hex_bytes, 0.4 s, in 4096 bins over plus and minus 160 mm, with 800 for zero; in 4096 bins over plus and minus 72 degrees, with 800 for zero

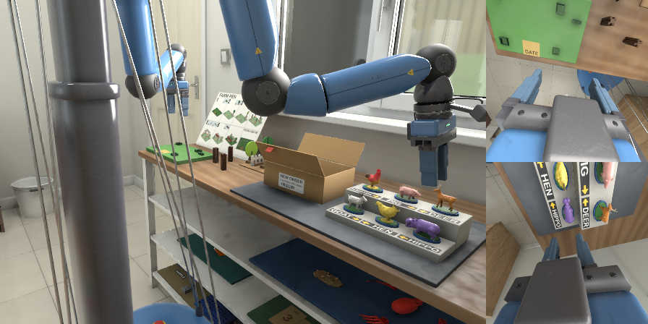R 397 197 642, 16 99 -5, 77 -10 63, 35. L -259 162 1337, 0 100 0, 64 0 -77, 94. Base. Camera 372, 1 26 96, 100 -3 0

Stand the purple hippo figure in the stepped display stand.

7DB6F659E7DC8CC7FB2D2800800800800800800000800800800
